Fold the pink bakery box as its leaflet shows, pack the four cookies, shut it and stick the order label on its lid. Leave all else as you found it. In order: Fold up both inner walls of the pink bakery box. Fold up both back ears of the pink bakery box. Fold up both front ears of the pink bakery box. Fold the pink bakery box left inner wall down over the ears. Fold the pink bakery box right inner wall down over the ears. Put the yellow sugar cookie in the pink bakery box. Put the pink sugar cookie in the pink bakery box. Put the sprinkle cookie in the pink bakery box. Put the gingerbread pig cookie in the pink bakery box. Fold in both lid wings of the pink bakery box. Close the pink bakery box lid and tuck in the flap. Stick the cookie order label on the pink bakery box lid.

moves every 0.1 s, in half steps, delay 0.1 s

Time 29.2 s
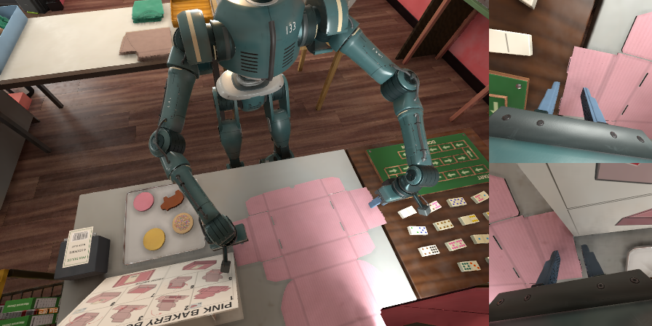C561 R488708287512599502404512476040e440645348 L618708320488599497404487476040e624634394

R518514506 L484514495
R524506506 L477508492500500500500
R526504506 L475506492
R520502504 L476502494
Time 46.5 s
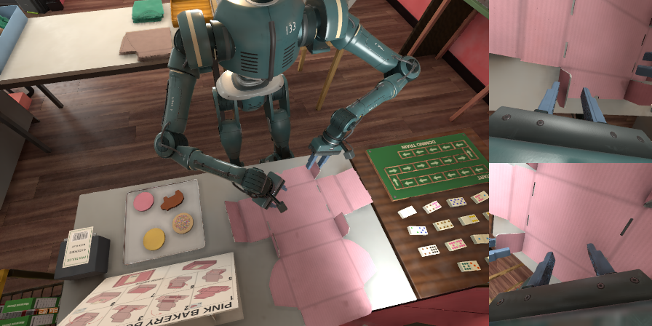C561 R535698324544589512459531414060e444654353 L563696355480594471406473479040e635638414

R604516499455410484500 L503508506488494475500
R588516500461422487500 L505506506488496475500
R572516500467436489500 L505506506488496475500
R546526500479458492500 L504504504488496477500
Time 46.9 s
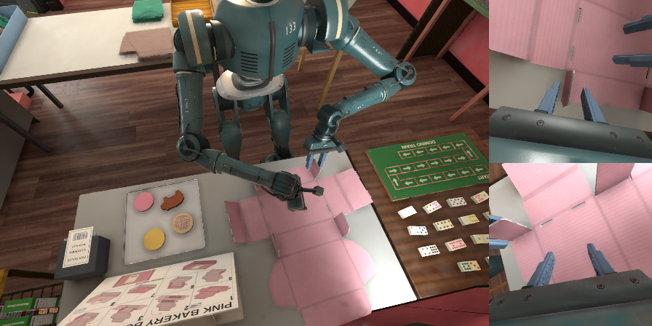C561 R554701324545588512517505402060e461652350 L565698356498592462403489477040e632641411

R524538500488478497500 L504504504488494479500
R508542499 L504504504491496483500
R502538500498498498500 L502502504493498487500
R498524500
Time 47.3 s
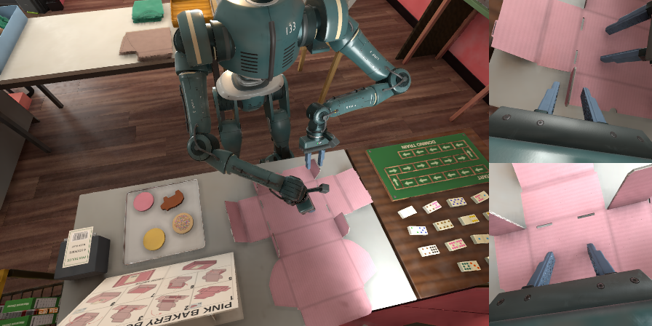C561 R557708324546588513527499404060e465653351 L565698357511588455403499475040e629644408

hold
R498518500 L502502498
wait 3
L500502498
hold
L500502498
hold
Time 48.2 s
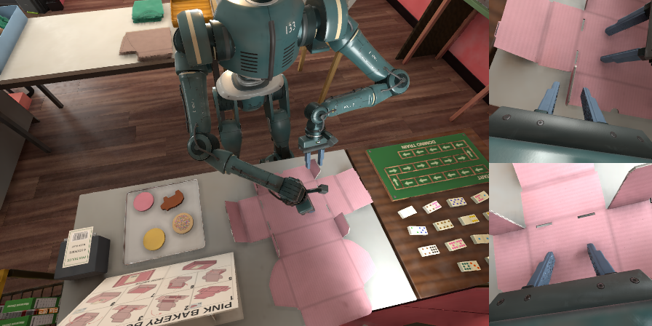C561 R557708324547588513528500404060e465654351 L565698357512588454403500475040e629644408

hold
L502502498500500498493
hold
hold
L500500498500500502493
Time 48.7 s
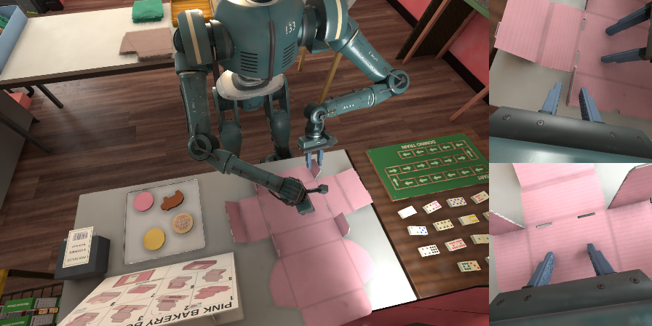C561 R557708324547588513528500404060e466654351 L565698357512588454403501475029e629645408

hold
L500502500502500500493
hold
L500500498500500500493
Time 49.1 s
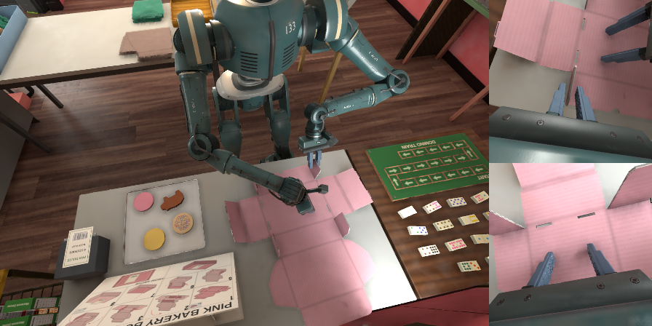C561 R557708324547588513528500404060e466654351 L565699357512588455403500475015e629645408

hold
L502500498500500500495
hold
L500502498500500500497
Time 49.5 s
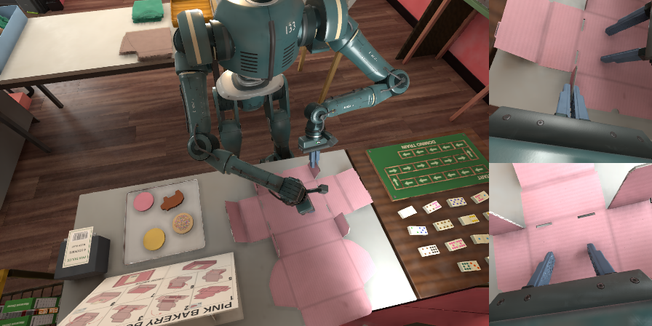C561 R557708324547588513528500404060e466654351 L565698357512588455403500475004e629644408

L503498492506500503500
L508490481518500504500
L511486469526500506500
L514482459529498509500
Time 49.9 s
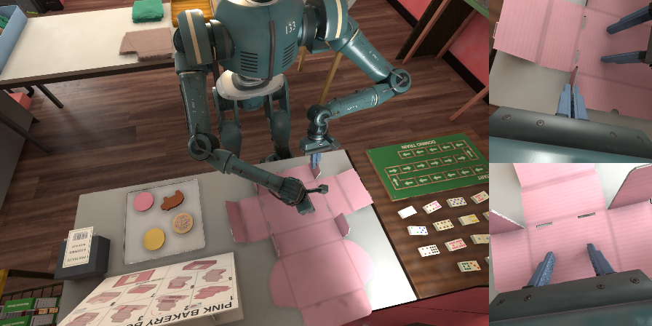C561 R558708323547587513527499404059e466654351 L566697354509594466403501475002e629642405

L514484451531498509500e491472463
L515490445529498509500
L515498445529496511500
L515508445529496511500
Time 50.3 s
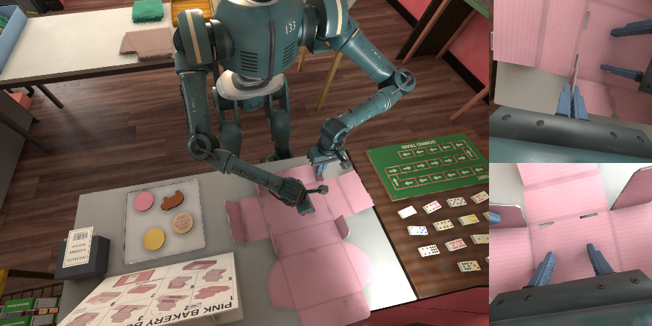C561 R558708323547587512527499404059e466653351 L569695344501600495403500476003e625637398

L515520447529496509500
L512528453531496509500
L509536461528498506500
L507540466518498504500
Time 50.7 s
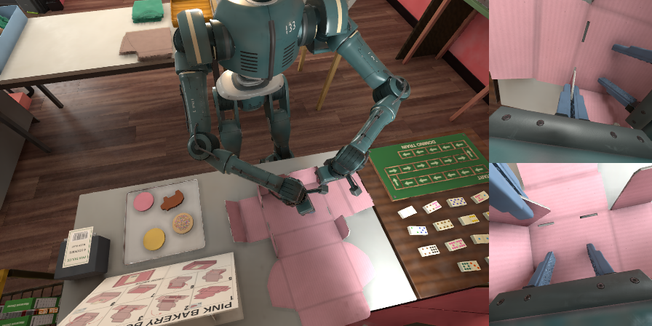C561 R558708323547587512527499404059e466653351 L571699335495598518403500476003e616638388

L506536478508498503500
L503526490
hold
hold
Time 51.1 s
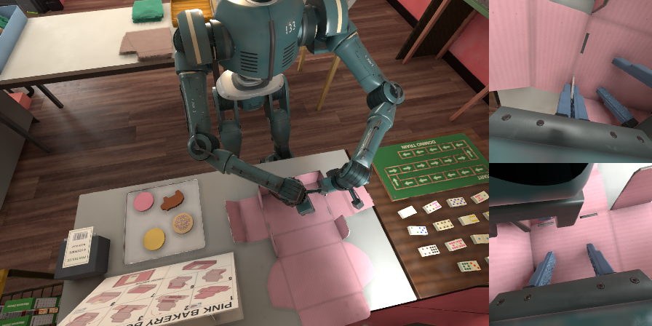C561 R558708323547587512527499404059e466653351 L572701333494598521403500475002e613638386

hold
L498514502500498500534
hold
L498514502498500500500
hold
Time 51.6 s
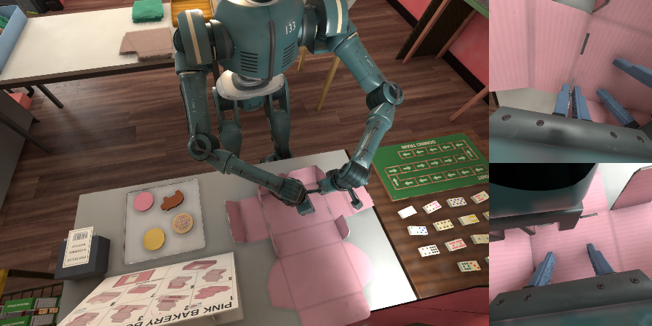C561 R558708323547587513527499404059e466653351 L571702334494598521403500475022e613639386

hold
hold
hold
hold
L505500486
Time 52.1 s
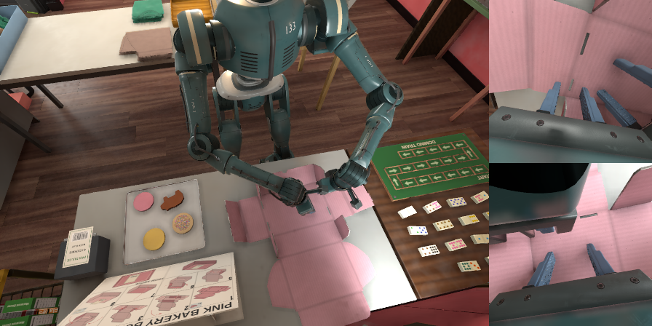C561 R558708323547587512527499404059e466653351 L572702334494598520403500475036e613639386

L511498467496500498500
L517494437490500497500
L526492410488500497500
L529490396486500495500
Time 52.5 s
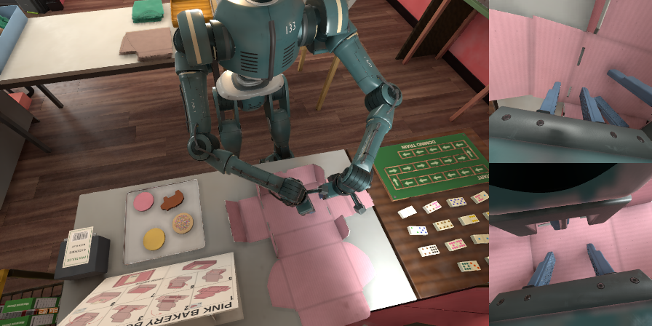C561 R558708323547587512527499404059e466653351 L575701321496599515403500475036e607637381

L529490394484500495500
L528490404486500497500
L522492426488500497500
L514496451492500497500
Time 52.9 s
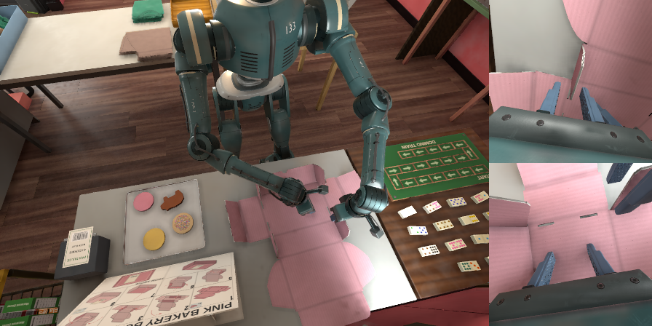C561 R558708323547587512527499404059e466653351 L580699302498600506403500474036e590631371

hold
L503500492
R497518506500500504500 L502502498
hold
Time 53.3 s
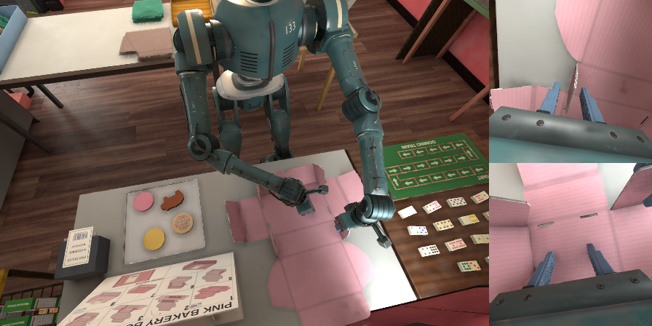C561 R558708323547587512527499404059e466653351 L581699298499600504403500474036e585629370

hold
hold
L500502498500500500493
hold
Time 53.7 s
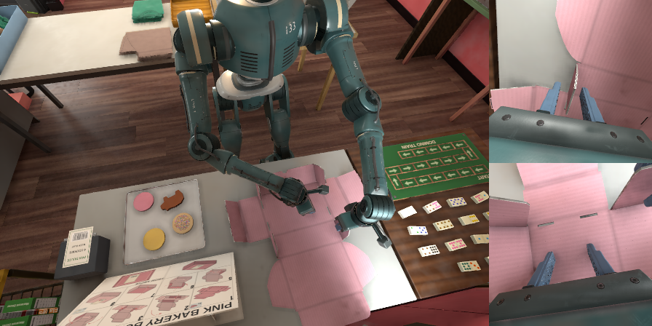C561 R558708323546588513527499404059e466653351 L581699298499600503403500475032e585630370

L500500498500500500493
L500500500500500500493
L500500500500500500493
L502502500500500500493
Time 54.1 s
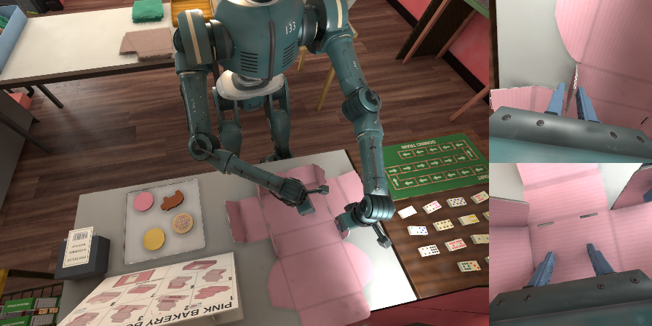C561 R558708323546588513527499404059e466653351 L581699298499600503403500475015e586630370

L500502500500500500493
L500502500500500500494
L500502498500500500496
L502502498500500500497
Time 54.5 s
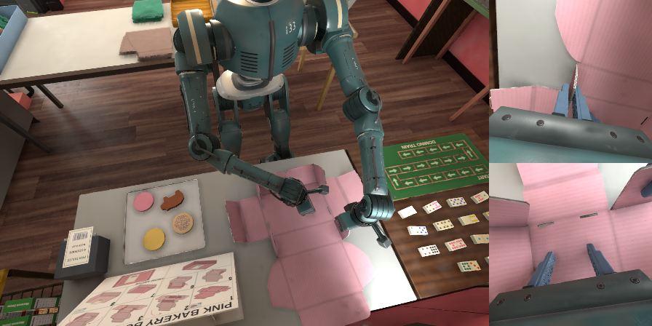C561 R558708323546588513527499404059e466653351 L581699298499600503403500475005e586630370

L502502498500500500497
hold
L504500500
L503494508498498498500
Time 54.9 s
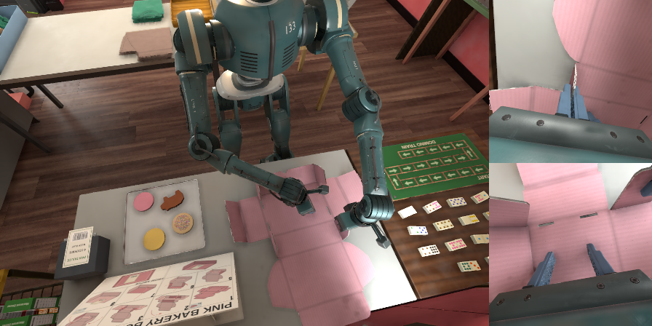C561 R558708323546588513527500404059e466653351 L581699298499600503403499475002e586630370

L498486518494498496500e572504526
R496518504 L493480530490498497500
L488478543492500497500
L484482549492500499500
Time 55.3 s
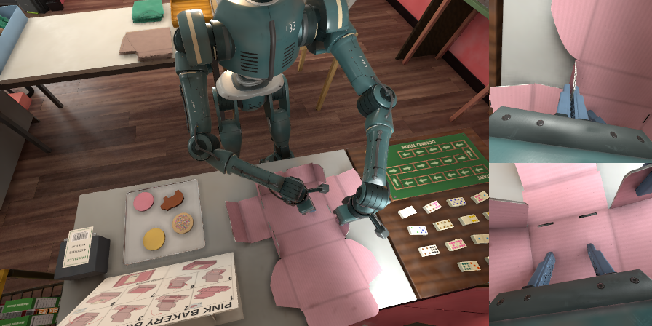C561 R558708324546588513529499404059e466653351 L580696304502600495403501474003e603632377

L482490551492500499500
L479498552492502499500
L478506550492504499500
L480518548492504497500
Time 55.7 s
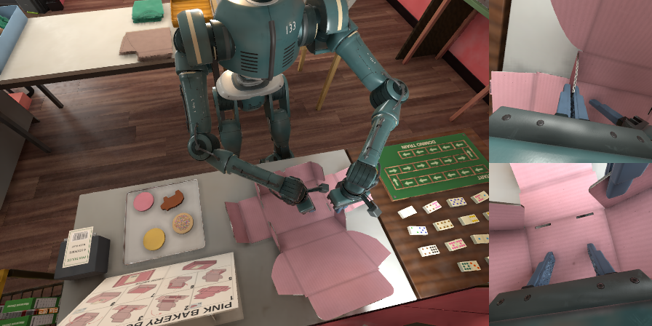C561 R558708324546588514528500404061e466653351 L578696314505599485404500473003e615634385

L480528546492504497500
L482540545496504500500e518516524
L485552537e507516515
L488556525
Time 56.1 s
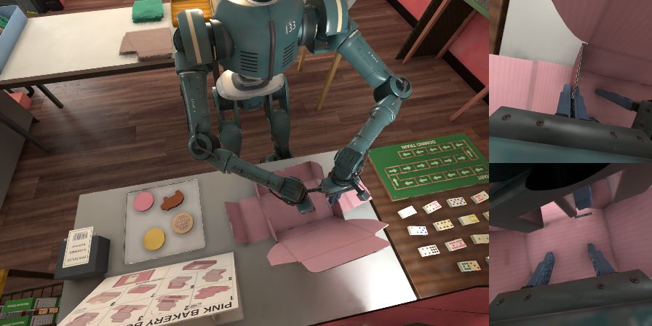C561 R558708324546588513528500404061e466653351 L575702322506597478404500473003e619637391

L493558511506504503500
L496550502
hold
hold
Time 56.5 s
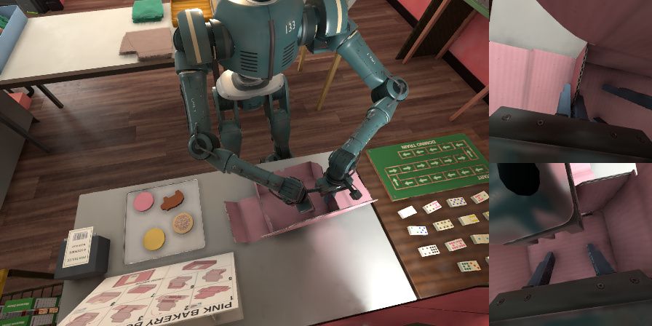C561 R558708324546588513528500404060e466653351 L574706324506597478403500474003e619639392

hold
R496514500500500504515
R488498499497500510500
R478476502494500518500
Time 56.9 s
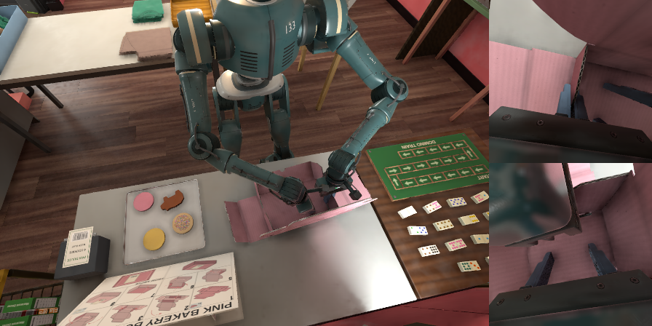C561 R556708324542590512528500404075e466653351 L574707323506597478403500474003e619639391

R470442503492500523500
R457420504491500529500
R437416505489500535500
R417418509489500539500
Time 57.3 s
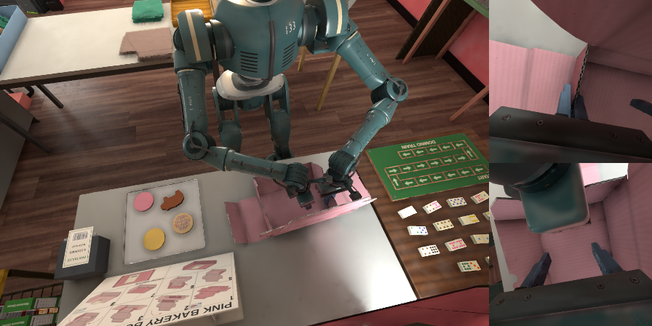C561 R547693325524597506528499404075e462644345 L574707323506597478403500475002e618639391

R399428511491500539500e458446474
R387444512493502534500e441456481
R383474512496500522500
R387500512
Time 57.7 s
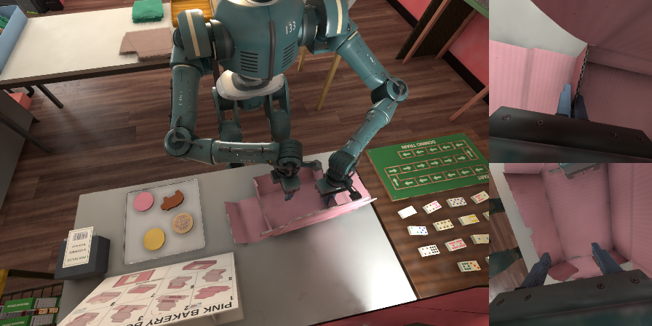C561 R524681328502600499528499404075e450636342 L574707323506597478403500475002e618639391

R409510510
R437510509
R470506503
hold
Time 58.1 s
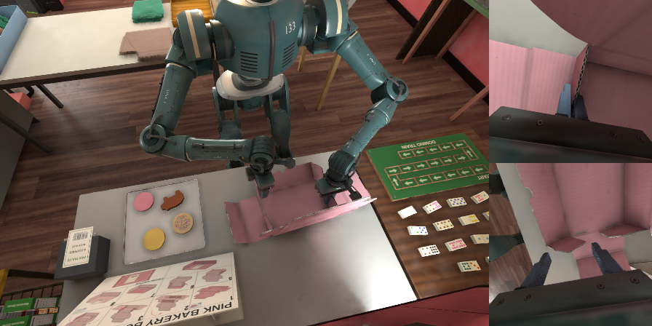C561 R509683330501600500528500404075e436636345 L574707323506597478403500475002e618639391

R500502500
hold
R500504500
R500520500
R502536500
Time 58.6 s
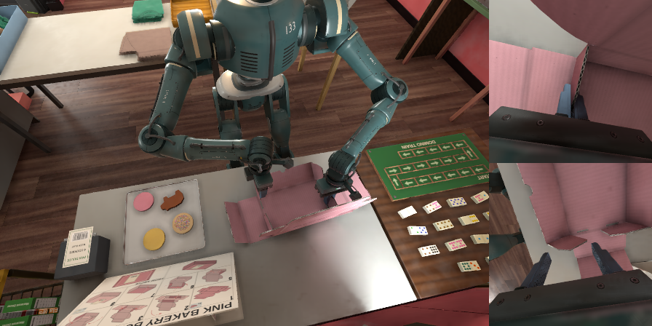C561 R509686331501600500528500404075e436637346 L574707323506597478403500475002e618639391

R503538494
R505534484
R510522473
R513510463
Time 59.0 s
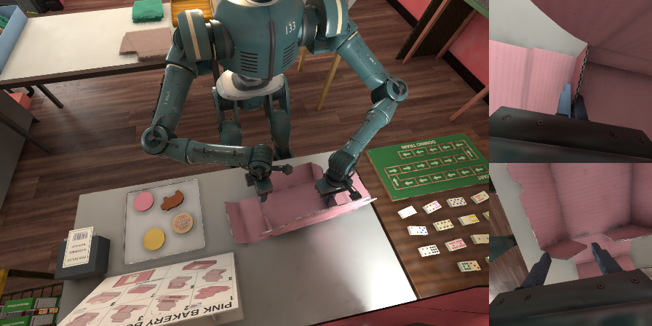C561 R511690328501600501528501404076e437639346 L574707323506597478403500475002e618639391

R512510457
R510516455
R510522455496500500500
R510528457
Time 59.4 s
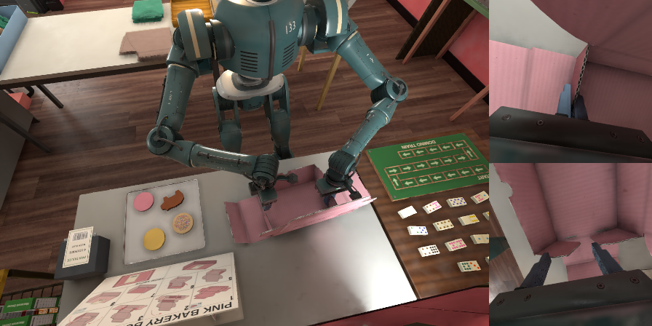C561 R513690318501600502528501404075e442638344 L574707323506597478403500475002e618639391

R509534463
R506536472
R503532486
hold
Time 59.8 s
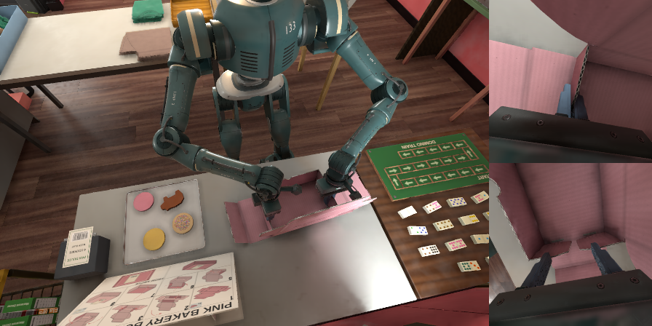C561 R515691313501600501528501404073e446638343 L574707323506597478403500475002e618640391

hold
R498526498498500500489 L500512500504500500540
L500508500504500500540
L500500498502500502540
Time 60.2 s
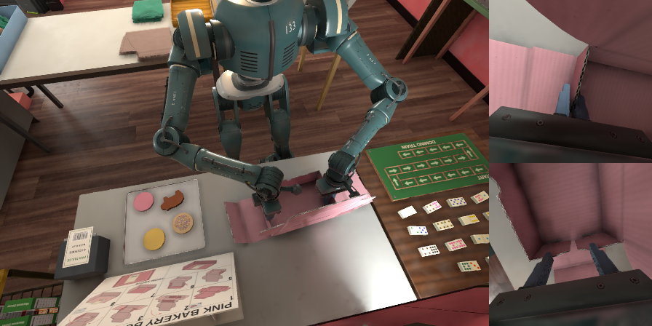C561 R515692313501600500528499404060e446638343 L575708323506598480403501475015e618640391

L498490498502500502540
L500490498502500500536
L500490498500500500500
L502478498
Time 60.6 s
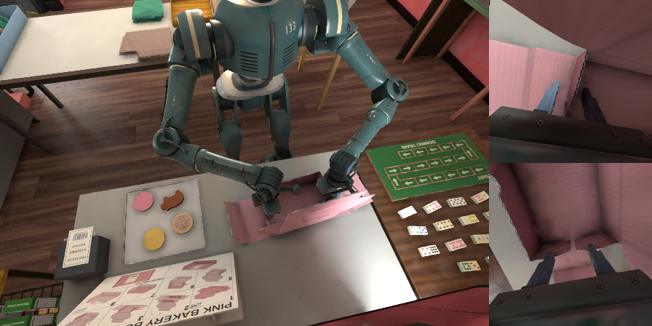C561 R515692313501600499528499404061e445638344 L574705323505598480403500475053e619639391

L504460498498500502500
L506434499496500504500
L514418501494500505500
L539426509494500505500
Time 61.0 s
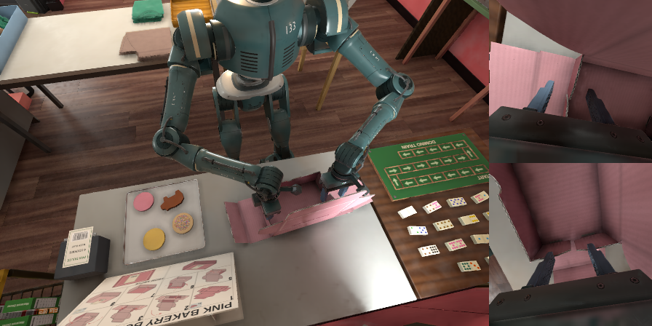C561 R515692313501600499528499404061e445638344 L576692324503597476403497475060e623634393

L569450520494498505500e555470557
L592478530492498505500e560474575
L602498533492500505500e557480587
L607508535492500505500
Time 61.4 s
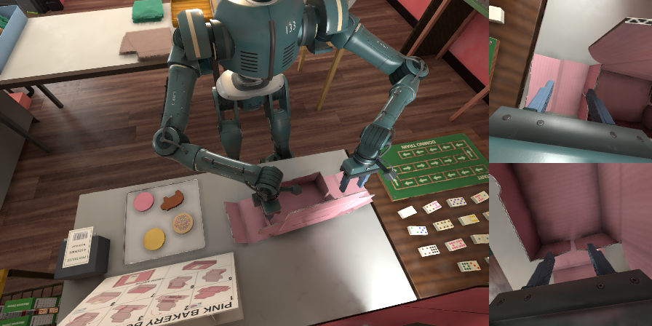C561 R515692313501600499528499404061e445638344 L594685329499596470404491474060e636629408

L607508535492500505500
L605508535494498503500
L596508532494498503500
L576506525494500503500
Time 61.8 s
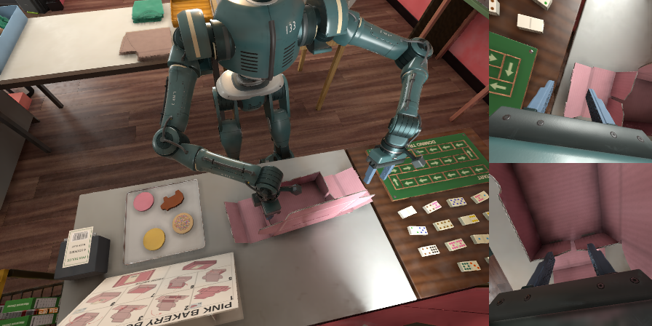C561 R515692313501600499528499404061e445638344 L617686337496594465404486474060e643625426

L553504517496500502500
L525504508
hold
hold
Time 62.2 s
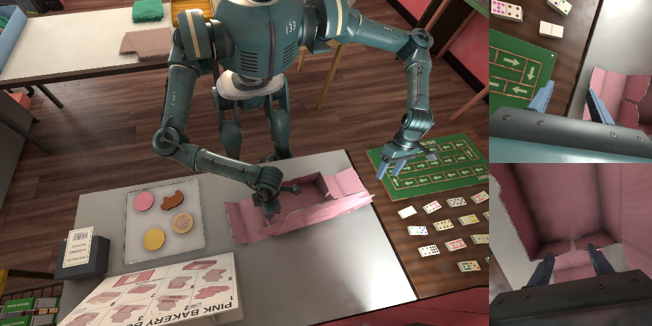C561 R515692313501600499528499404061e445638344 L624687339495593463404485475060e644624431

hold
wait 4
L496522496502500498500
L494546497503500494500
L494568499503500490500
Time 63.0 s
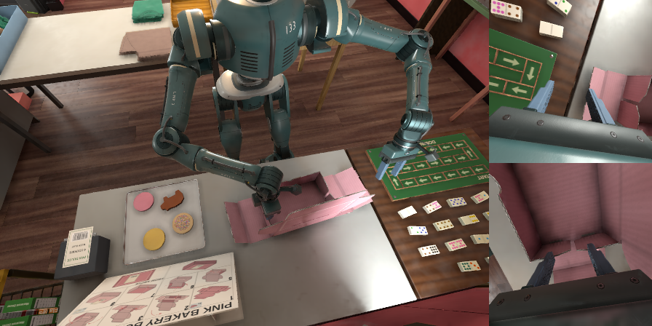C561 R515692313501600499528499404061e445638344 L623691339497593464404487474060e643626430

L490574497503500492500
L477554492500500502500e492518481
L463526487495498514500
L450502480490498525500
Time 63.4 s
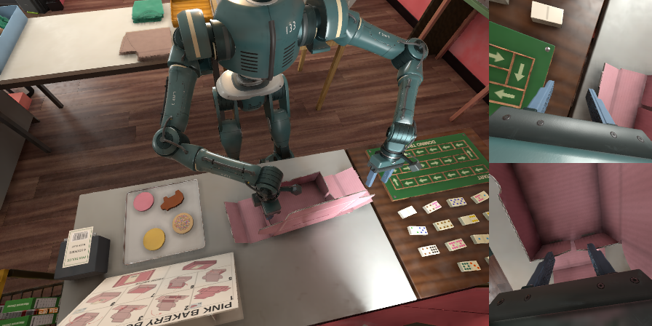C561 R515692313501600499528499404061e445638344 L618702338496593463405486474059e642630426

L440494477485500535500
L430494476482500541500
L440490477480498540500
L448488479480498542500
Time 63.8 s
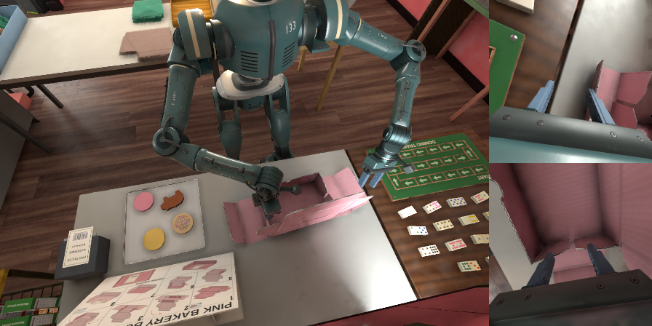C561 R515692313501600499528499404060e445638344 L607701334475585454411460476059e641632428

L453490482480496544500
L453490482482496545500
L451492484482496543500
L447492481482496543500
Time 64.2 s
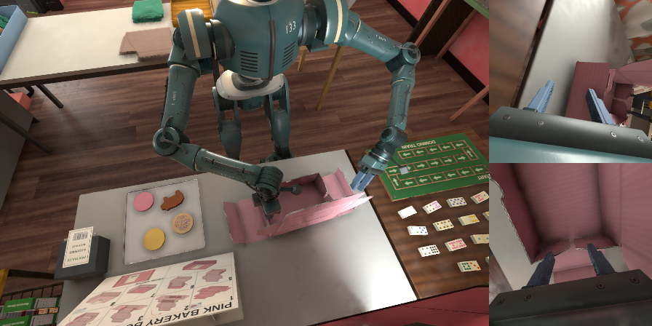C561 R515692313501600499528499404060e445638344 L596698331451565442430431481059e640638431

L445492481485496539500
L443490481490496523500
L441488481495496508500e496502480
L441488481498496496500
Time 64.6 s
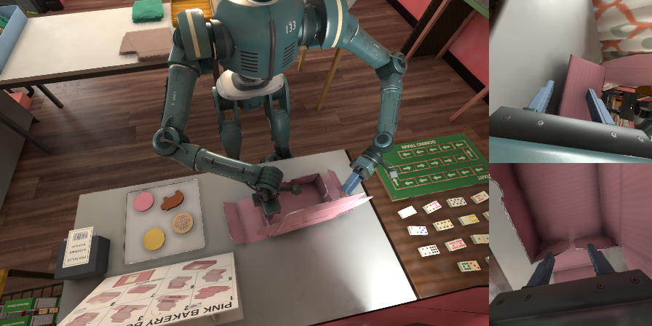C561 R515692313501600499528499404061e445638344 L585696327440547435448416486060e636645430

L445490483501496490500
L455494486503498486500
L467498491506500482500
L468500493506500482500e499478464
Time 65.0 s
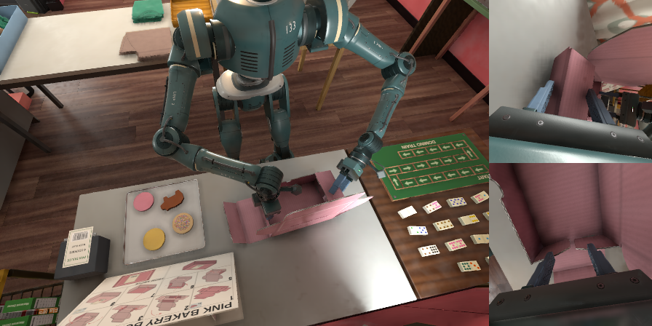C561 R515692313501600499528499404060e445638344 L574693325446552434442420485060e638636420

L472506494508500479500e490506475
L480514494511500467500
L488518495514498457500
L495520494516498453500
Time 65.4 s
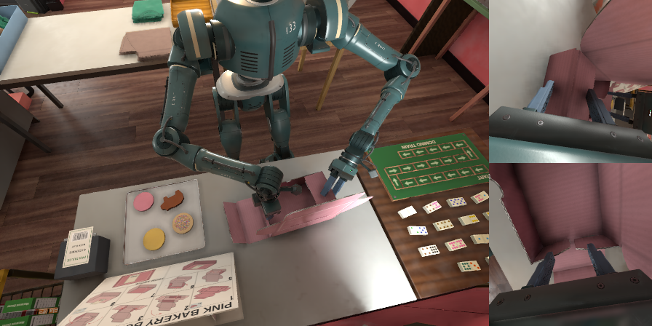C561 R515692313501600499528499404061e445638344 L569694324458565437426435481060e635639415

L497518494514498455500
L498516496511500461500
L498514498511500471500
hold
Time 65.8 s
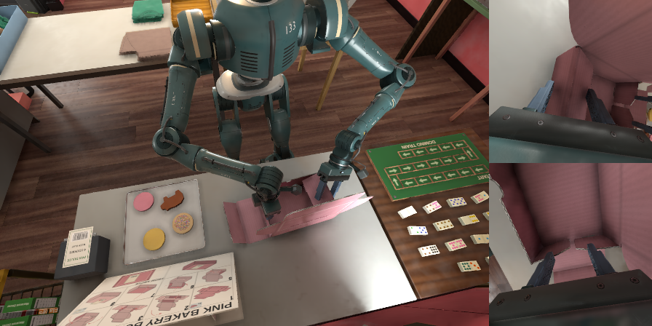C561 R515692313501600499528499404061e445638344 L568697323481580443411462476060e630640406

hold
hold
hold
L502506500503500494460
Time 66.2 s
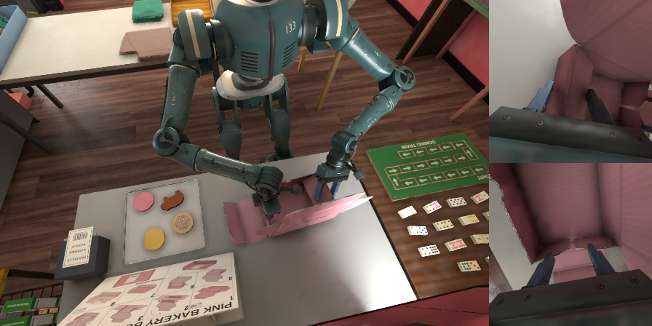C561 R515692313501600499528499404060e445638344 L568698323485581444409466476060e629640405

L506510501503500490460
L508512501505500484460
L512516501506500480460
L514518501506500476490
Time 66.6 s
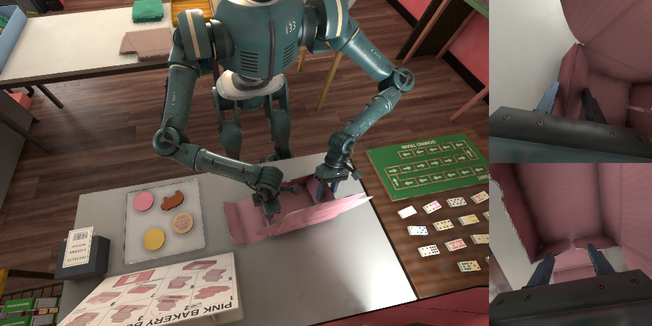C561 R515692313501600499528499404060e445638344 L570700323493584446406476475033e628640403

L514518503508500477490
L516518503508500477467
L520520504508498477500
L518520504508498481500
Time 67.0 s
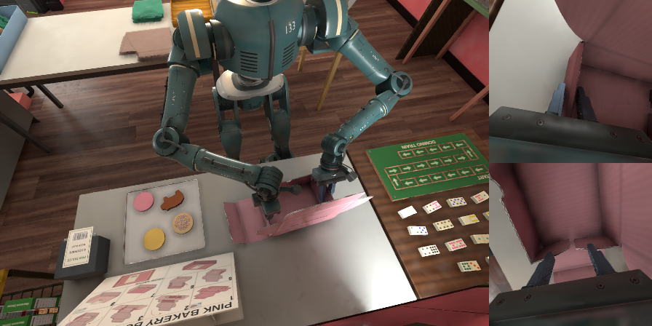C561 R515692313501600499528498404060e445638344 L572702324507586449404493475013e625640399

L514516503505498486500e491496487
L514516503505498492500
hold
hold
